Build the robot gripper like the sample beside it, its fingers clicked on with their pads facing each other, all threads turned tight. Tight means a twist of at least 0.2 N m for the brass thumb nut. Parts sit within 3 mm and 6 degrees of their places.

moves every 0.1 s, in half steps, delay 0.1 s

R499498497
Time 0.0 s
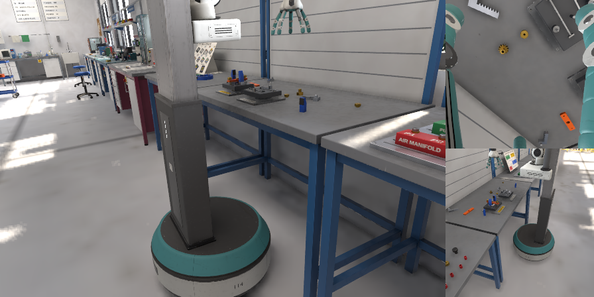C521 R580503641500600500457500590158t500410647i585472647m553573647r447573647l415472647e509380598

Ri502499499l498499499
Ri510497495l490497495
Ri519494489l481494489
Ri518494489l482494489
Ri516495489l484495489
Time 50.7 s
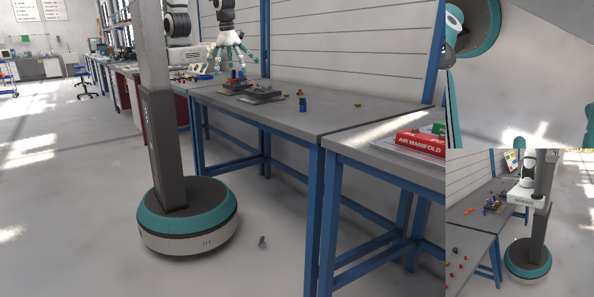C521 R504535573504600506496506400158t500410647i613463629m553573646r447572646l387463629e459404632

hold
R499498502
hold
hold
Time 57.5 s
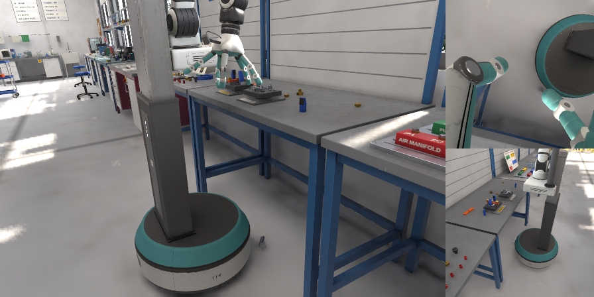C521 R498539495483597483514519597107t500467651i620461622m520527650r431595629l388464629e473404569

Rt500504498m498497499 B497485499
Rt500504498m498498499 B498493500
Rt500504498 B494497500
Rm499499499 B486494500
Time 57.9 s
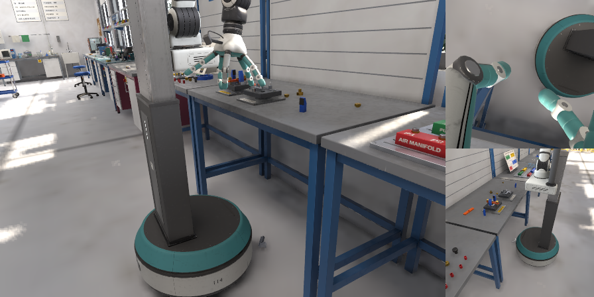C521 R499539490483597483515519597101t500472648i620461622m518524649r431595629l388464629e474404562

Rm499499499 B475489500
Rm499499499 B464484500
Rm499499499 B455480500
Rm499499499 B449477500
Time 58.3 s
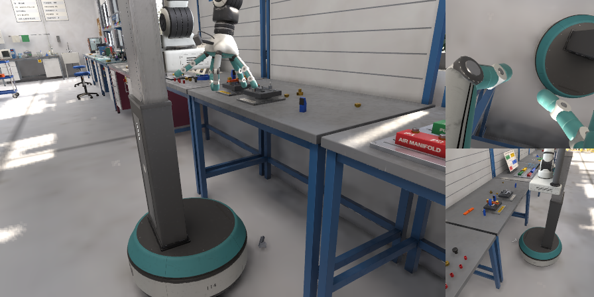C521 R491539480483597483514520597099t500473647i620461622m516523648r431595629l388464629e467404553

Rm499499499 B445476500
B442475500
B441474501
B442474501
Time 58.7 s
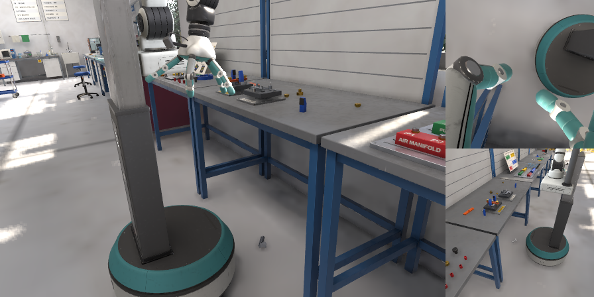C521 R473539460483597483515519597098t500473647i620461622m516522647r431595629l388464629e451405534

B445475500
B450478500
B457481500
B465485500
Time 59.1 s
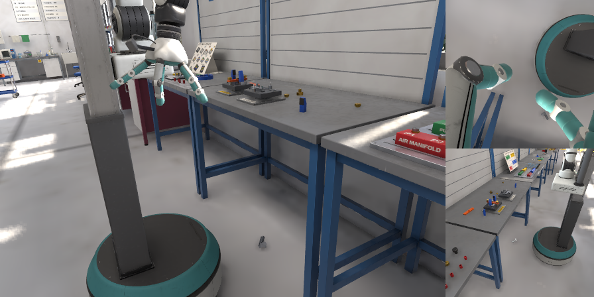C521 R457539441483597483514519597098t500473647i620461622m515522647r431595629l388464629e434405515

B475489500
B485493500
hold
hold
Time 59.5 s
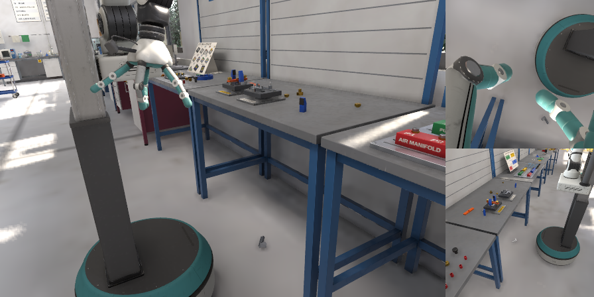C521 R450539433483597483514519597098t500473647i620461622m515522647r431595629l388464629e426404505

hold
hold
hold
hold
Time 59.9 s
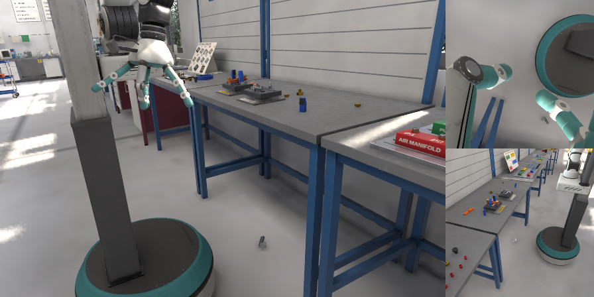C521 R451539433483597483514519597098t500473647i620461622m515522647r431595629l388464629e426404505

hold
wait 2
R499504502
R499510502e500510500
R500516500e499520502
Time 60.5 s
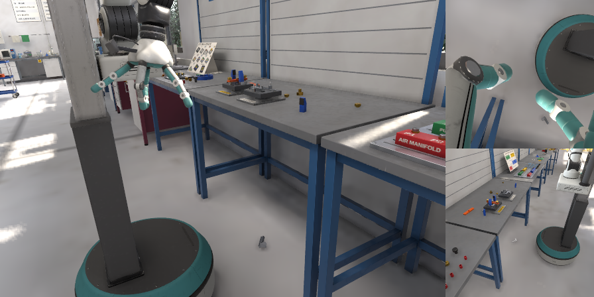C521 R450539433483597483514519597098t500473647i620461622m515522647r431595629l388464629e426405505

R500522500e499526502
R499528502e499530502
R499536502e499536502
R501540503e500542500
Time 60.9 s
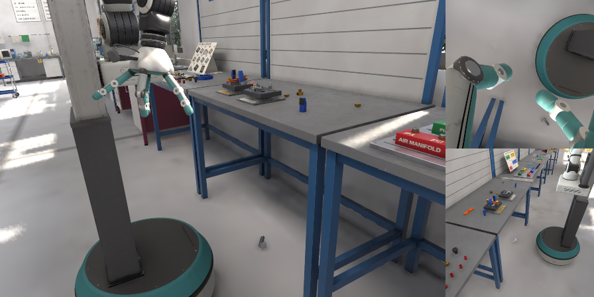C521 R450544433483597483514519597098t500473647i620461622m515522647r431595629l388464629e426410505

R502546501e502544496
R500552500e505546493
R500548500e502544494
R499540502e500540500
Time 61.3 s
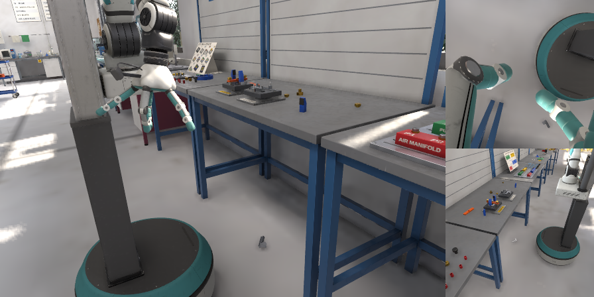C521 R450554433483597483514519597098t500473647i620461622m515522647r431595629l388464629e426419504

R499536502e499540502
R499538502e499540502
R500540500e500542500
R502542501e500542500
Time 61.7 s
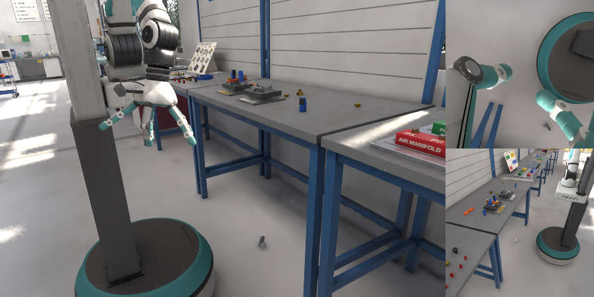C521 R450563433483597483514519597098t500473647i620461622m515522647r431595629l388464629e426428504

R501542503e500542500
R499540502e499540502
R499538502e499540502
R500540500e500542500
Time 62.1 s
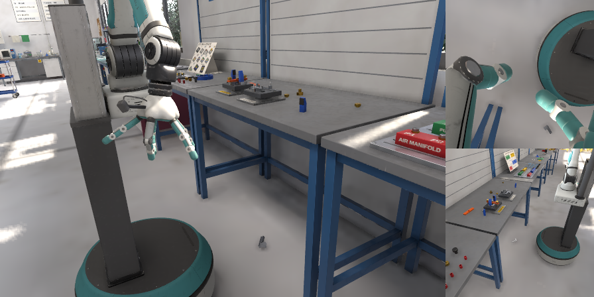C521 R450573433483597483514519597098t500473647i620461622m515522647r431595629l388464629e426437504

R500540500e500542500
R500538500e499542502
R499540502e500542500
R499542502e500542500
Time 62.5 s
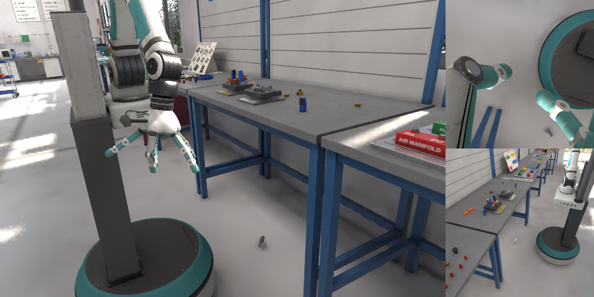C521 R450581433483597483514519597098t500473647i620461622m515522647r431595629l388464629e426446504

R499542502e500542500
R500538500e499542502
R502542501e500542500
R501542503e500542500
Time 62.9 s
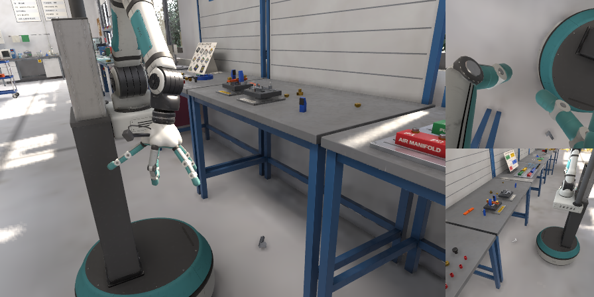C521 R450590433483597483514519597098t500473647i620461622m515522647r431595629l388464629e426455504

R499540502e499542502
R500540500e500542500
R500540500e500542500
R499542502e500542500
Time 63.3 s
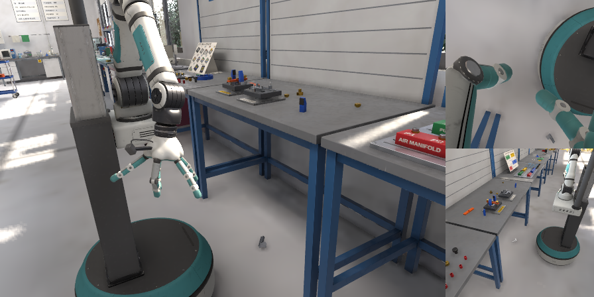C521 R450599433483597483514519597098t500473647i620461622m515522647r431595629l388464629e426464504

R499540502e499542502
R500542500e500542500
R500542500e500542500
R499542502e500542500
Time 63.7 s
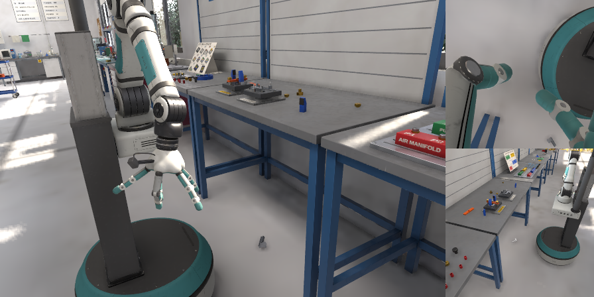C521 R450609433483597483514519597098t500473647i620461622m515522647r431595629l388464629e426473504

R499540502e499542502
R500542500e500542500
R500540500e500542500
R500540500e500540500
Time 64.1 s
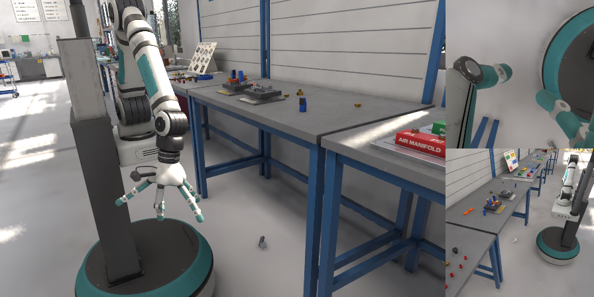C521 R450618433483597483514519597098t500473647i620461622m515522647r431595629l388464629e426483504

R501538503e499540502
R501540503e500542500
R499540502e500542500
R500540500e500542500
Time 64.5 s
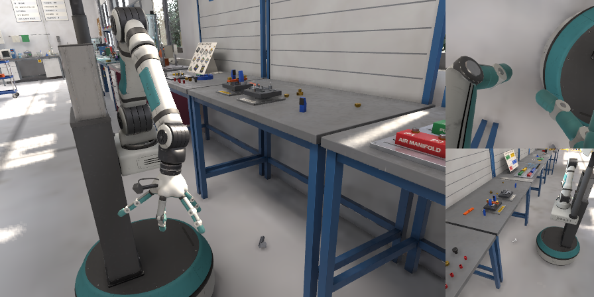C521 R451627433483597483514519597098t500473647i620461622m515522647r431595629l388464629e426491504

R500538500e499542502
R500534500e498540506
R500528500e495536507
R500520500e498526506
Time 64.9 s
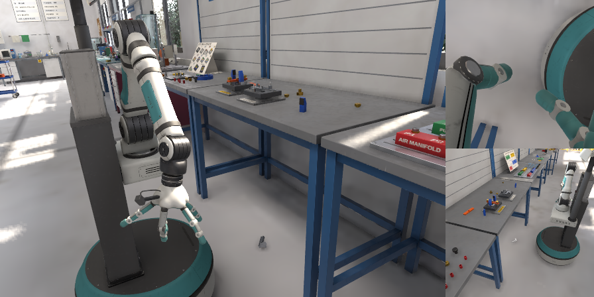C521 R450635433483597483514519597098t500473647i620461622m515522647r431595629l388464629e426500504

R499514502e499516502
R499508502e501508498
hold
hold
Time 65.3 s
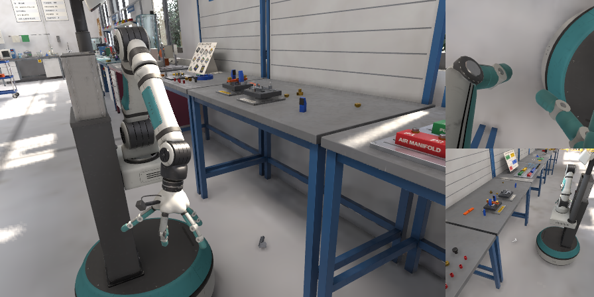C521 R450638433483597483514519597098t500473647i620461622m515522647r431595629l388464629e425504505

R500502500
R500508500e501508498
R500518500e500518500
R499530502e499532502
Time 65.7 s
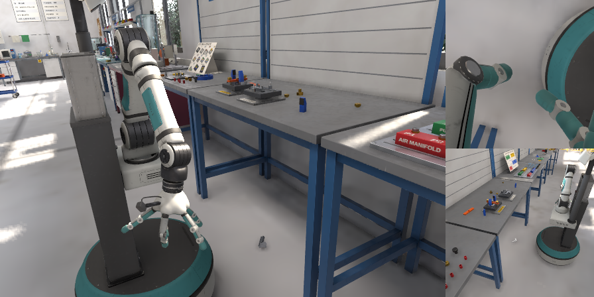C521 R450640433483597483514519597098t500473647i620461622m515522647r431595629l388464629e426505505

R499542502e501542498
R500552500e505546493
R500552500e505544493
R502544501e501542498
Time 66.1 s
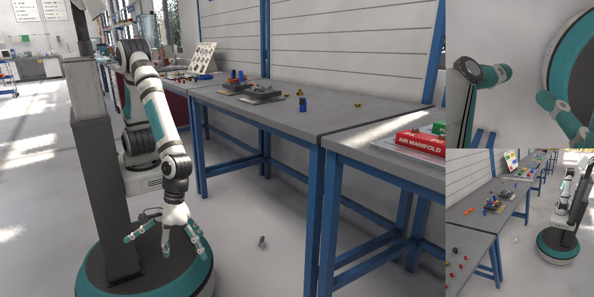C521 R450650433483597483514519597098t500473647i620461622m515522647r431595629l388464629e426513504

R501538503e499542502
R499538502e499542502
R500540500e500542500
R500542500e501542498
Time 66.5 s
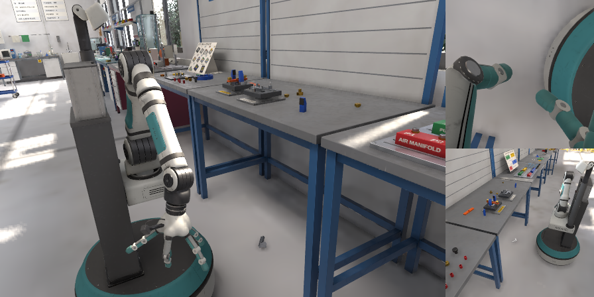C521 R450659433483597483514519597098t500473647i620461622m515522647r431595629l388464629e426522504

R500540500e500542500
R499538502e499542502
R500540500e499542502
R500540500e500542500
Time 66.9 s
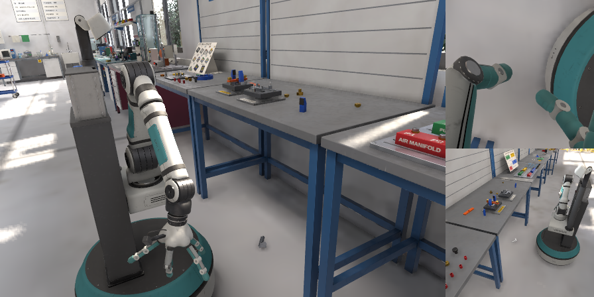C521 R450667433483597483514519597098t500473647i620461622m515522647r431595629l388464629e426531504

R500534500e498540506
R500520500e494530509
hold
hold
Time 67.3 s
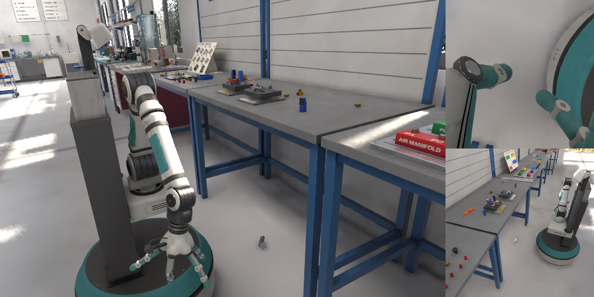C521 R450673433483597483514519597098t500473647i620461622m515522647r431595629l388464629e426539505

R499500502
hold
hold
R526508517501502498500
R552516536504504495500
